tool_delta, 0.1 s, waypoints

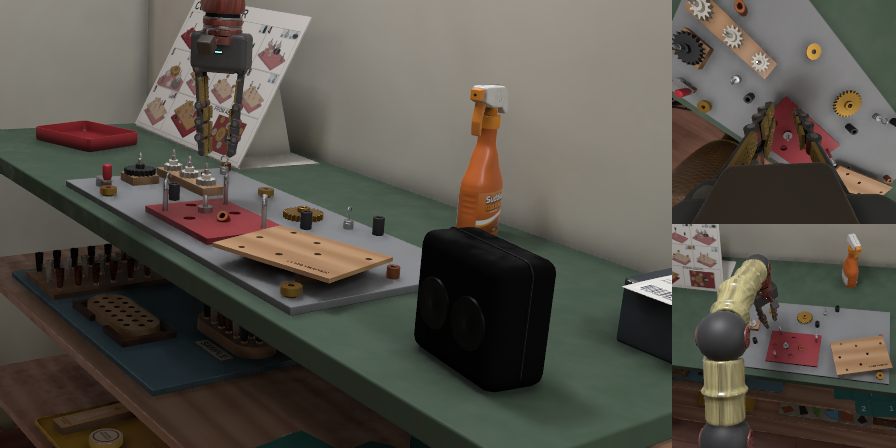R -172 315 1625, 0 100 -1, 99 -1 -15, 31. Base. Camera 435, 2 26 97, 100 -7 0

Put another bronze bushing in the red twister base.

R547482499500501533500 B499501500
